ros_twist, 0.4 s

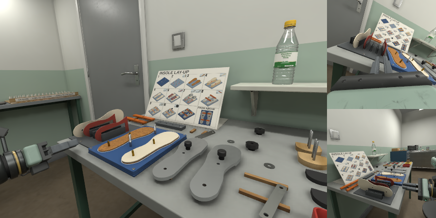R 356 509 15, 100 -1 -1, 0 -88 48, 11. Base. Camera 171 -1 222, 78 58 -22, 59 -81 -3

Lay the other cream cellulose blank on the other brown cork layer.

twist: {linear: {x: 0.014, y: 0.210, z: -0.002}, angular: {x: 1.07, y: -0.10, z: 0.01}}
gripper: {position: 0.011}
cmd_vel: {linear: {x: 0.000, y: 0.000}, angular: {z: 0.000}}
